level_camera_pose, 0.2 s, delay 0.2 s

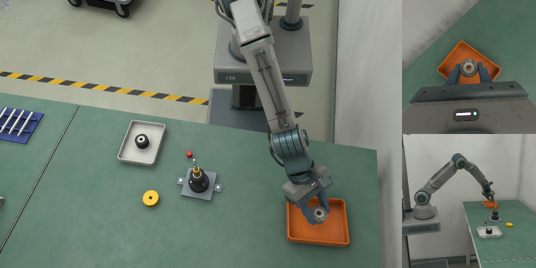R 227 832 280, 36 79 -49, -81 1 -58, 41. Camera 1702, -7 84 54, 100 8 0
R557708320536579451419501442041

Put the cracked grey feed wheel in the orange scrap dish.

R557710320536579451419501442001
